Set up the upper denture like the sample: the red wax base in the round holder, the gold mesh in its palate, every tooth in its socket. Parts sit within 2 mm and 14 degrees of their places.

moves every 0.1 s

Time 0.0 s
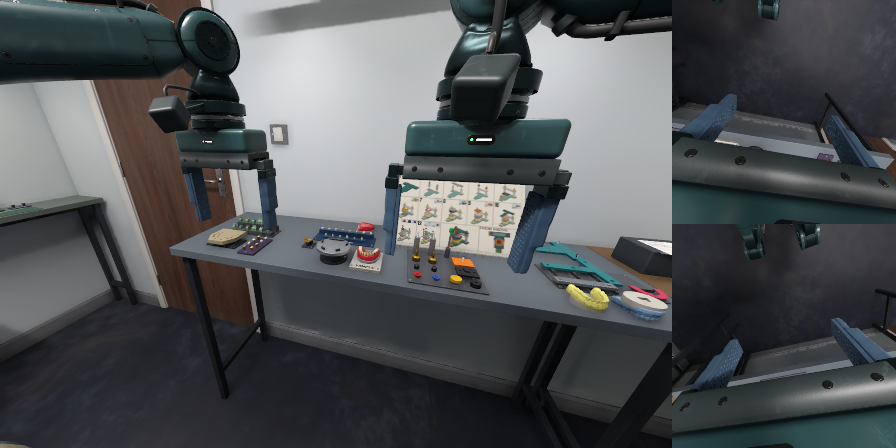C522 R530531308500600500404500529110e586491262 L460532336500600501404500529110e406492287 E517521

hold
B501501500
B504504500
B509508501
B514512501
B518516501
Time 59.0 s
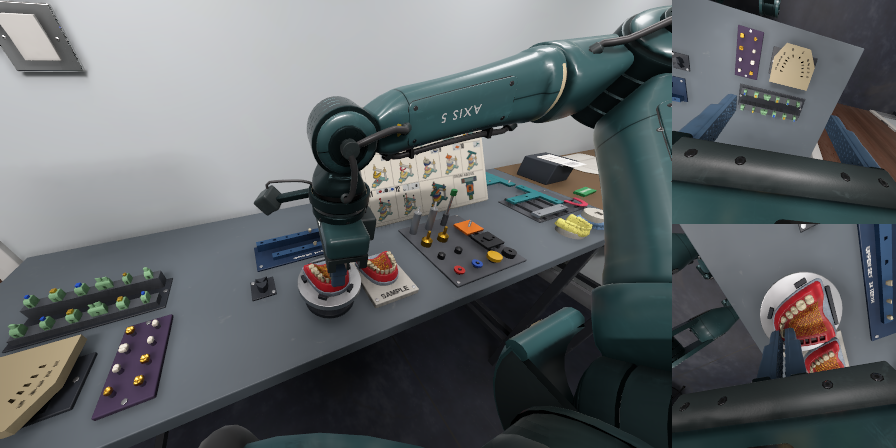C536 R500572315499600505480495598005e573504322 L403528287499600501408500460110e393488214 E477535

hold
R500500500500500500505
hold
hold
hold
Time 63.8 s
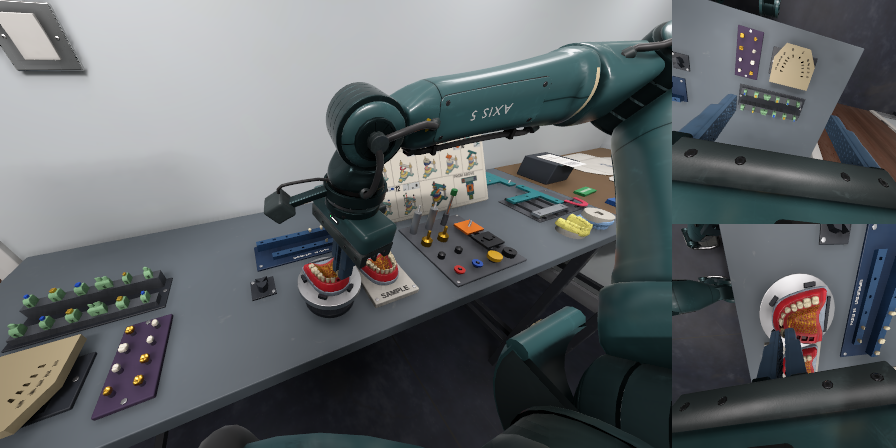C536 R502569317493599511445487583005e579506321 L403528287499600501408500460110e393488214 E477535

R500501500
hold
hold
R500503500498500499500
R500506500497501498500
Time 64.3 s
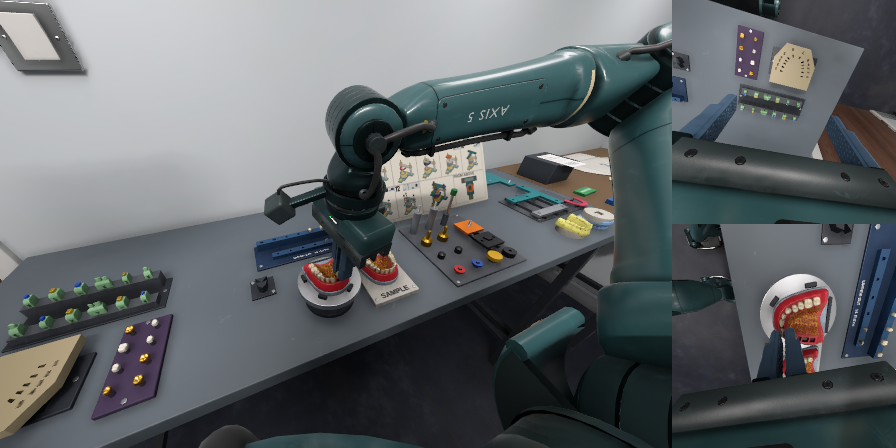C536 R502570317494599509445489583005e579507322 L403528287499600501408500460110e393488214 E477535

R499507500
R499505500499500499500
hold
R500501500
hold
hold
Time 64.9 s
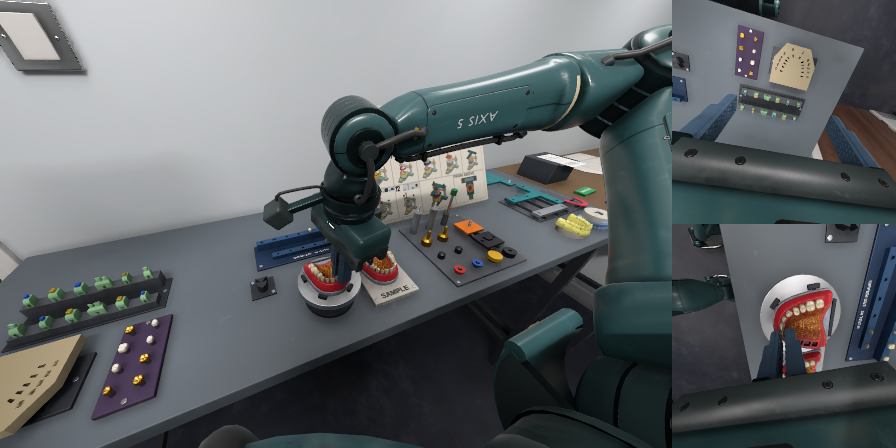C536 R502571316495600508445491583005e578507323 L403528287499600501408500460110e393488214 E477535

R500500500500500500505
hold
hold
hold
R500494502
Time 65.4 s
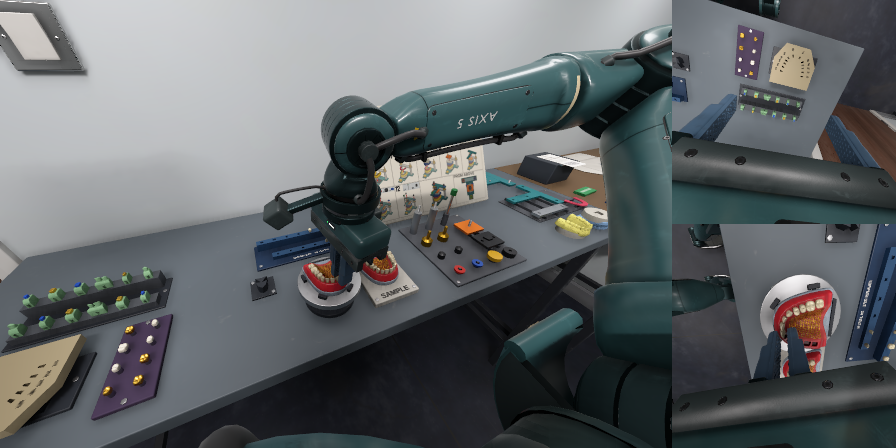C536 R502571316495600508445491583010e578507323 L403528287499600501408500460110e393488214 E477535

R499483506501501500500
R497481520502503501500
R494490542503506502500e498501501
R492503558503508502500e494506506
R491514562503509502500e490510510
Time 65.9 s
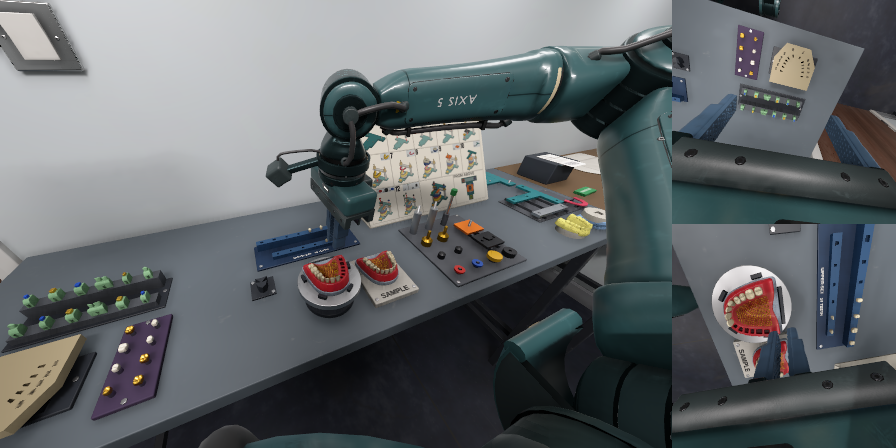C536 R499567335494599512453487587010e577508323 L403528287499600501408500460110e393488214 E477535

R491522559504508502500e488513513
R492528555504508502500e487515513
R494529543503506501500e488514511
R496527526502504501500e492512508
R498519511
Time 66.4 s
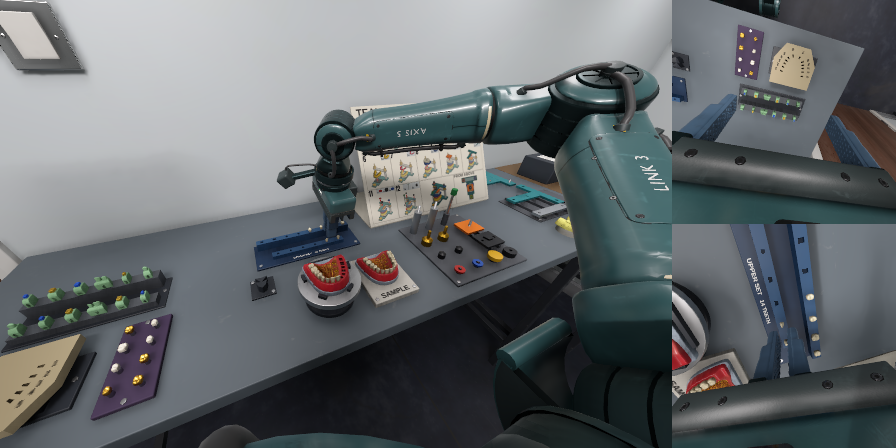C536 R496580356493598517464482591010e571514329 L403528287499600501408500460110e393488214 E477535

R500511503
hold
R500501500
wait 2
R500505499
R500510499
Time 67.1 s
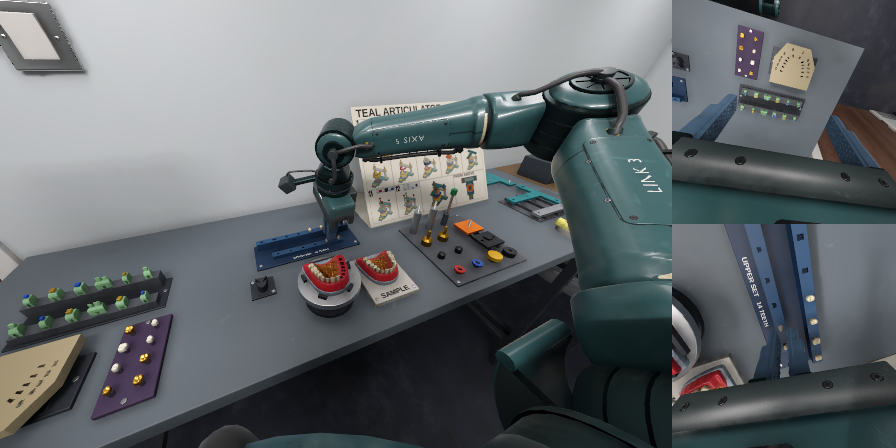C536 R496582357493598517464481591010e571516329 L403528287499600501408500460110e393488214 E477535

R500510500
R499507500501500500497
hold
hold
R500501500500500500497
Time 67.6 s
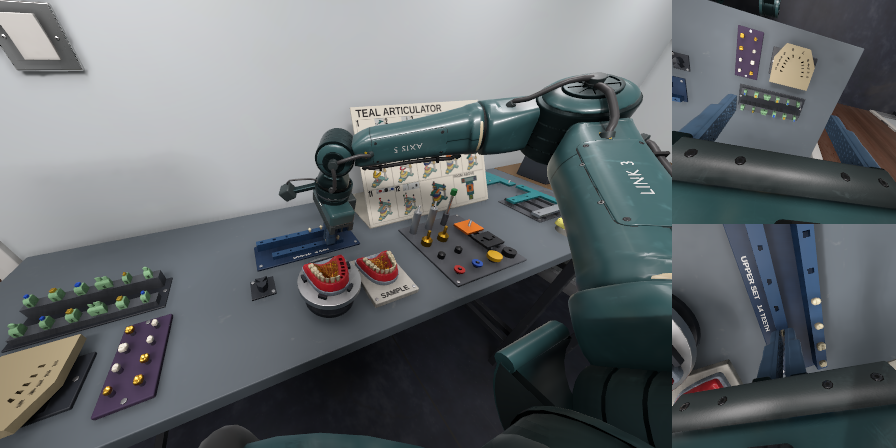C536 R496585357493598518464481591005e570517330 L403528287499600501408500460110e393488214 E477535

hold
hold
R500500500499500500509
R500494500
R500487499500499500500
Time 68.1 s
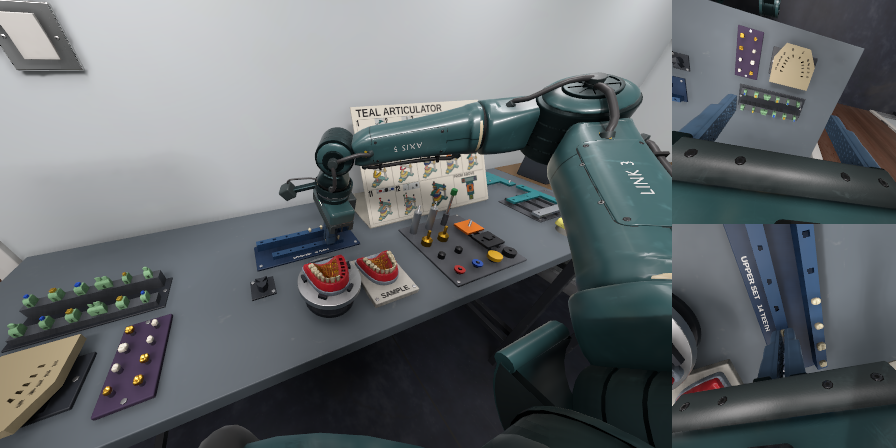C536 R496585357493598517464481591004e571517330 L403528287499600501408500460110e393488214 E477535

R502477492500496500500
R504471482500492499500
R506469468499487499500
R508471457498482498500e516487488
R509475450498479498500e518488487
